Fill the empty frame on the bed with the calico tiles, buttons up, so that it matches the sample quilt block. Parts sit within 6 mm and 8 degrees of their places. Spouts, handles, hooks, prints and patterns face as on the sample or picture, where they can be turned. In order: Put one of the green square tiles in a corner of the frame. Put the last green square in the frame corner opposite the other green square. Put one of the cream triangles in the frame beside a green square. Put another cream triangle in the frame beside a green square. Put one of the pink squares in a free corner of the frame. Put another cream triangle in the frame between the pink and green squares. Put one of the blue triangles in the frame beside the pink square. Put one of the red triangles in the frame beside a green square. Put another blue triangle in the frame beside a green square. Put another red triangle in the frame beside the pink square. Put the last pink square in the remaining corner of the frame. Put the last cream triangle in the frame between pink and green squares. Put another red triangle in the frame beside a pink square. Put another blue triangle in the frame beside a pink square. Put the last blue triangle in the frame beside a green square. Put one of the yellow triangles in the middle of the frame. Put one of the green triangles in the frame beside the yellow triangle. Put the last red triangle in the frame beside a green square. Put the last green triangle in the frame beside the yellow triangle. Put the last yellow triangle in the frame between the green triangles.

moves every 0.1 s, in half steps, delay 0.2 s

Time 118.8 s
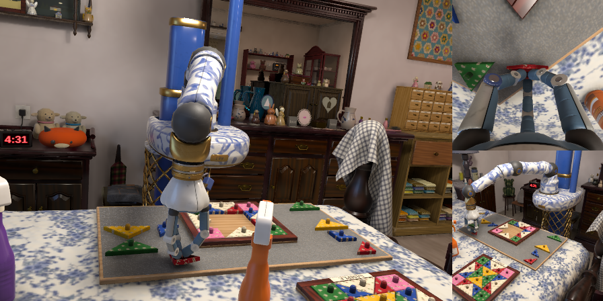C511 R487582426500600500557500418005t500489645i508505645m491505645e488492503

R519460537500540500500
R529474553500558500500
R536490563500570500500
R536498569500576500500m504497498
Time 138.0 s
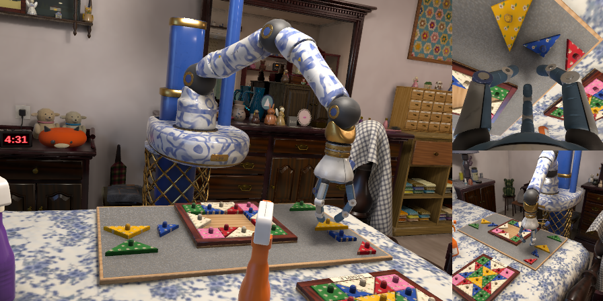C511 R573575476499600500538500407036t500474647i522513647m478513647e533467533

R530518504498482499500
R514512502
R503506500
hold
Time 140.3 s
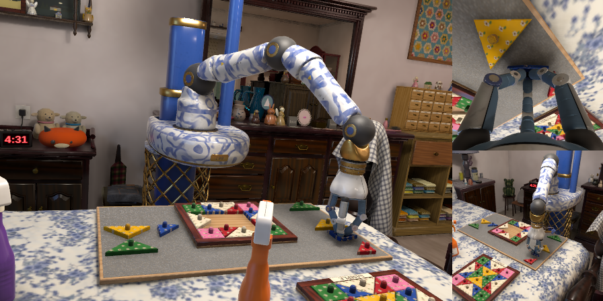C511 R582584478500600500556500417008t500488646i510506645m489507645e538479531

R500478500
R493468499500496500500e498478509
R483462499500490500500
R457458498500476500500
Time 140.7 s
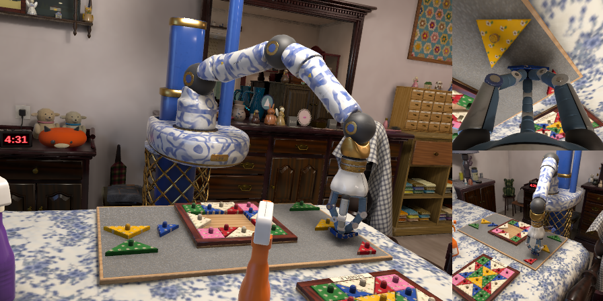C511 R582582478500600499556499417005t500490645i509505645m490506645e537477532

R429462495502460501500m502499499
R397476492502444501500
R376492490502430501500i498499499
R363498490500424503500
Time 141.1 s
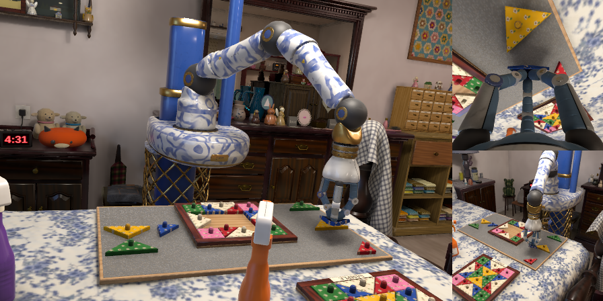C511 R573574477500600499569499427005t500490645i509505645m490506645e532467532

R361498489500422503500
R364500491502424501500
R364500491502424501500
R364500491500424503500
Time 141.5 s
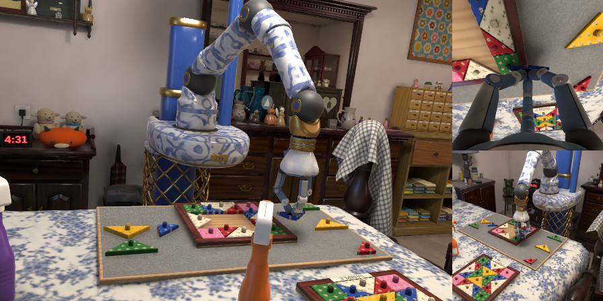C511 R546573475500600499596499473005t500490645i509505645m490506645e515455527

R367500491500424503500
R384506492502434501500
R404512493502446501500
R431520495502462501500
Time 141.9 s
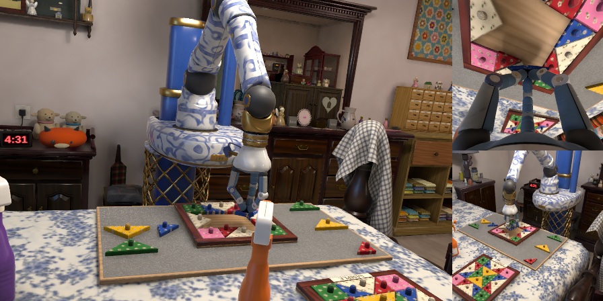C511 R518573473500600499596500527005t500490645i509505645m490506645e495450523

R456526497499474502500
R478522498
R493510499500496500500
R500504500
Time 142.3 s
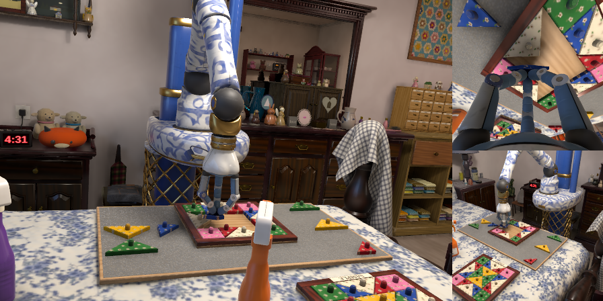C511 R502577472500600500584500555005t500490645i509505645m490506645e483451520

hold
hold
hold
hold
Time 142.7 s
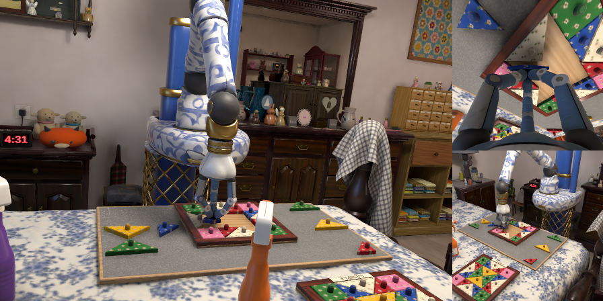C511 R501578472500600500583500556005t500490645i509505645m490506645e483452519

hold
Rt500501500m503500500
hold
Rm503500499
Rm503499498
hold
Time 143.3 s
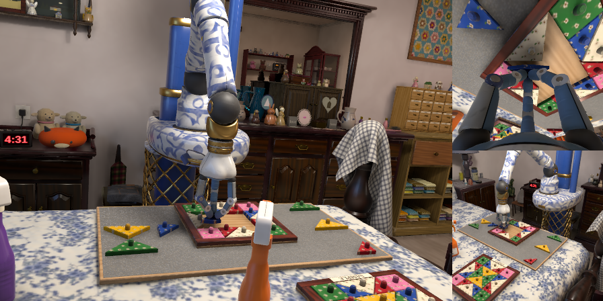C511 R501578472500600500583500556005t500490646i509505645m491506646e483452519

R500504500500494500500m502499499
R497508500500490500500
R497510500
R498510499
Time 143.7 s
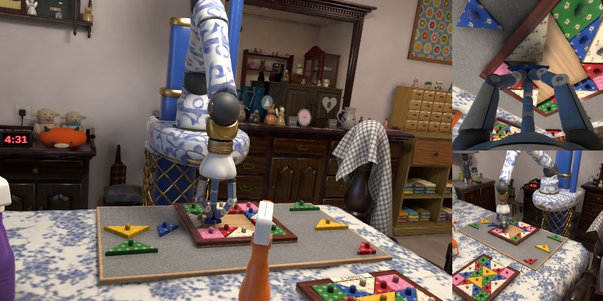C511 R501579472500600500581500559005t500490646i509505645m491506645e483452519

R498510499m502498499
R498510499
R498508496
R498506493
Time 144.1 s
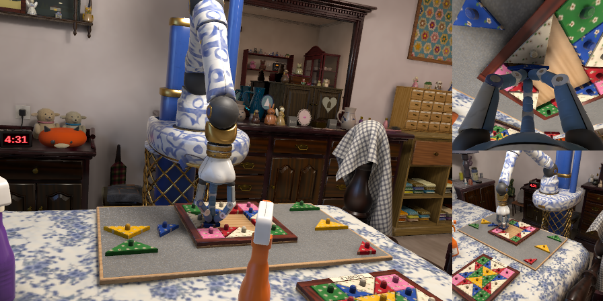C511 R501581472500600500580500560005t500490646i509505645m490506645e483453518

R495504493
R495500493
Rm503499499
Ri499500500m502500499
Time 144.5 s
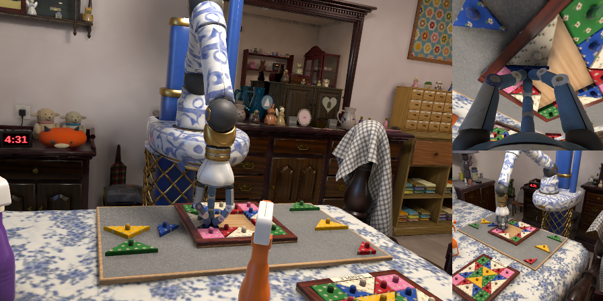C511 R500583471500600500580500560005t500490646i509505645m490506645e482455517

hold
Rm502499499
R500500500
Rt500501500i499500500m501500500
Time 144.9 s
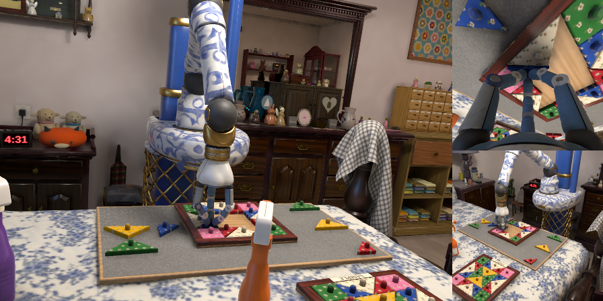C511 R500582470500600500580500560005t500490646i509505645m491506645e482455517

Rt500499500i501500500m499500500
Rt500498500i501501500m499501500
Rt500497500i502501500m498501500
Rt500497500i503502500m498501500
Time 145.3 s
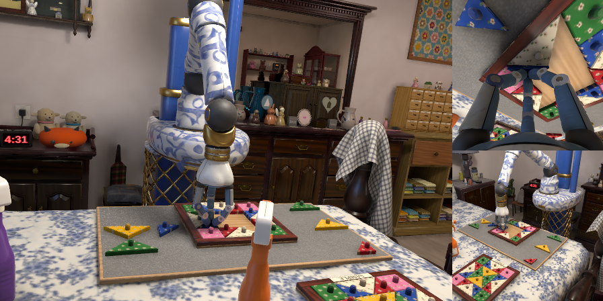C511 R500582470500600500580500560006t500490646i510505645m490507645e482455517

Rt500493500i506503500m494503500
Rt500488501i511506501m489506501
Rt500489501
Ri507504501
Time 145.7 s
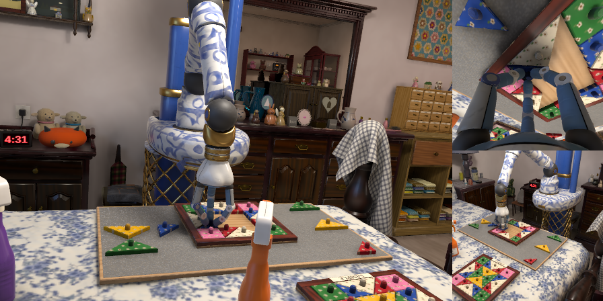C511 R500582470500600500580500560016t500484646i514508645m486509645e482455517

Rt500497500
hold
R500498500t500499500
R500488500
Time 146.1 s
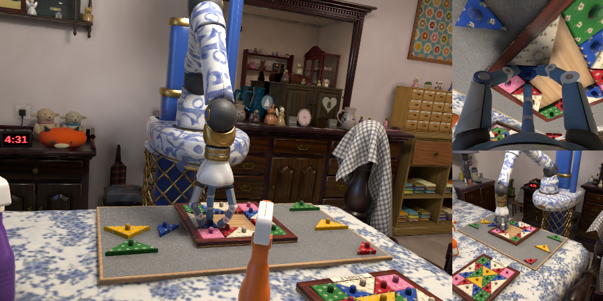C511 R500582470500600500580500560035t500475647i522512646m478513646e482455517

R500474500
R496464499500504500500
R490464500500510500500
R478472495500526500500
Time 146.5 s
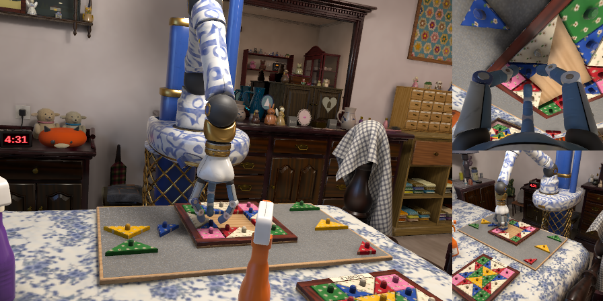C511 R500579470500600500580500560036t500474647i522513646m478513646e482453518

R462484492500544500500
R445492488500564500500e497494503
R435498488500578500500
R432500485500584500500
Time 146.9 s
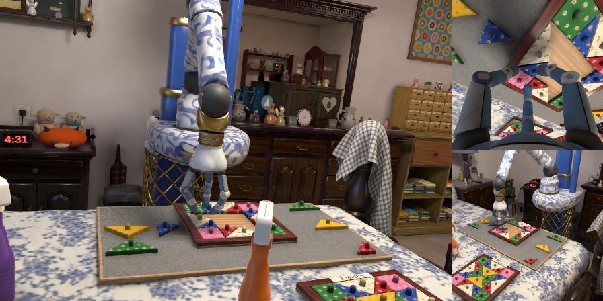C511 R494574469500600499592500539036t500474647i522513646m478513646e480450521

R430500484500582500500
R439504486500572500500
R451508490500560500500
R465516492500542500500
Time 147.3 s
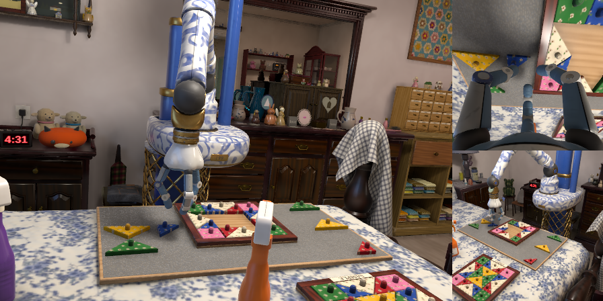C511 R480574466500600500598500481036t500474647i522513646m478513646e479450520

R477520496500526500500
R490516497500514500500
R496508499
R500504500
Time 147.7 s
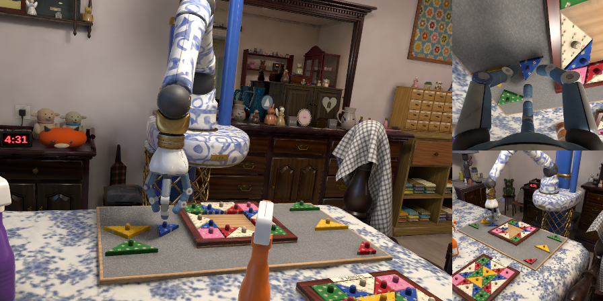C511 R473577465500600500589500454036t500474647i522513646m478513646e477453518

hold
hold
hold
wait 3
R502522501t500506500i495498500m504497500
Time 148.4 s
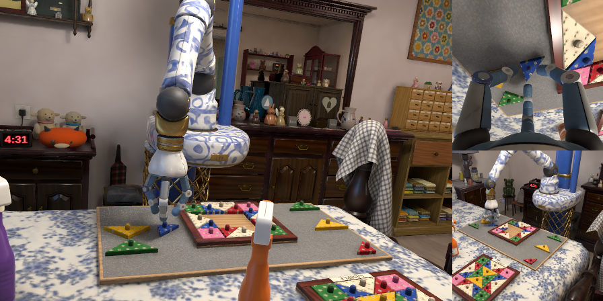C511 R473578464500600500588500453036t500474647i522513646m478513646e477454517

R506538502t500511500i490495500m509494500
R504532501t500512500i490494500m510494500
R502512501t500505500i491495500m509494500
Rt500505500i495497500m505497500
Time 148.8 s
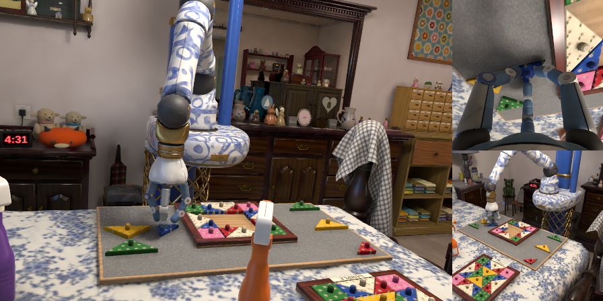C511 R474583465500600500588500453023t500482647i517510647m483510647e477456516

R500500500t500502499i498499499m502499499
Rt500506498i495497497m504498497
Rt500502499i498499499m502499499
Rt500503499i495497498m505497498
